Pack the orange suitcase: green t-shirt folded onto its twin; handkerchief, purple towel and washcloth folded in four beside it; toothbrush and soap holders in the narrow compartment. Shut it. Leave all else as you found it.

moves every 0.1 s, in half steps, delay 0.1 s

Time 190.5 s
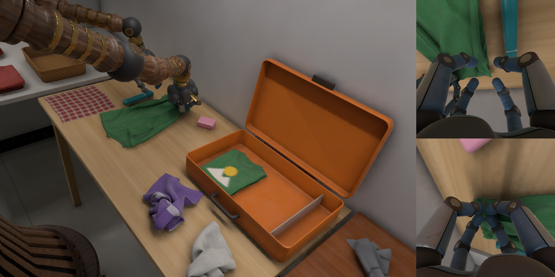C537 R487702574506592539400503506011t500484675i512500673m498515674r487498673e449596456 L444684586520598510405517526051t500535679i535500679m500465679r465500679e327593574

L436496456493502518500e484496504
L441502458494500514500e480500500
L443506458496500510500
L443510458494500508500
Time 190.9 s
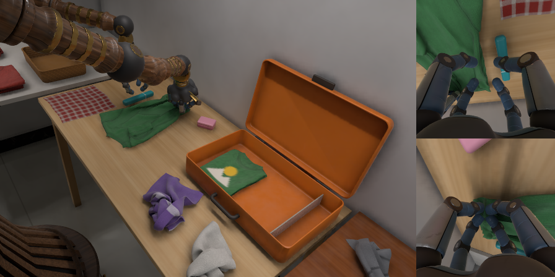C537 R487702574505592539400503506011t500484675i512500673m498515674r487498673e449596456 L429683577508599506404506526051t500535679i535500679m500465679r465500679e320593575

L442518456493500507500
L448520459494500506500
L452522460497500506500
L458522463497500506500e482508493
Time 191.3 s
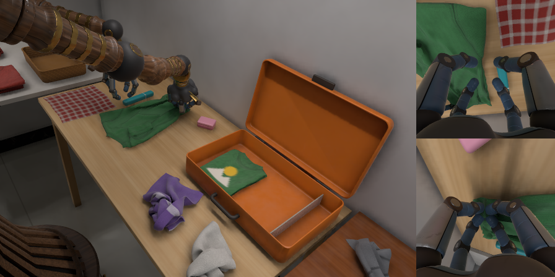C537 R487702574506592539400503506011t500484675i512500673m498515674r487498673e449596456 L416687568504600503403503526051t500535679i535500679m500465679r465500679e311596573

L465522468496500504500
L473518476
L479514479497500503500
L487506487
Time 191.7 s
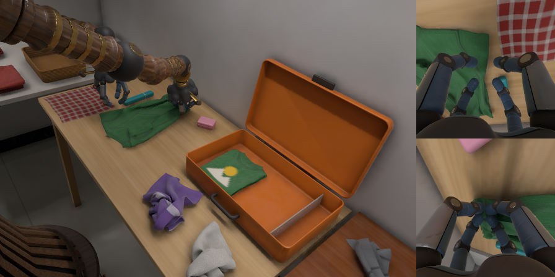C537 R487702574505592539400503506011t500484675i512500673m498515674r487498673e449596456 L408692561501600501403501526051t500535679i535500679m500465679r465500679e306598570

L496502493
hold
hold
L500506494
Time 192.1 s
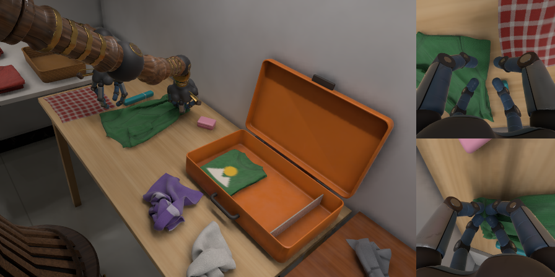C537 R487702574506592539400503506011t500484675i512500673m498515674r487498673e449596456 L407693560501600500403501526051t500535679i535500679m500465679r465500679e305599570

L500514492
L501522490
L501528490
L500532492
